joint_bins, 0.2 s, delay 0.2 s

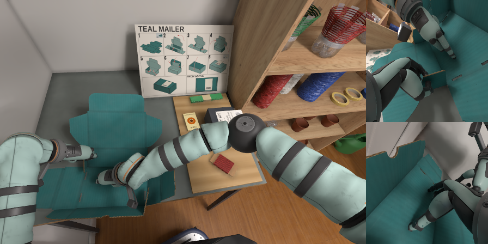R joints 84 10 -97 74 61 -41 55, 456 154 11, 10 -4 -99, 50 86 1, 62, tips 13 -13 102, 14 88 104, 5 37 62. L joints 42 29 -13 73 98 -104 -50, 554 206 54, 25 5 -97, 8 99 7, 0, tips 12 -30 90, 17 -41 90, 5 -39 54. Torso joints 295. Base. Camera 230 78 654, 47 -32 -82, -43 -90 11

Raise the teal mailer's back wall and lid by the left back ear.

128 128 128 127 129 129 127 149 128 128 128 128 128 128 128 128 128 114 129 133 143 122 136 120 1 129 128 129 129 129 127 128 129 127 128 128 128 128
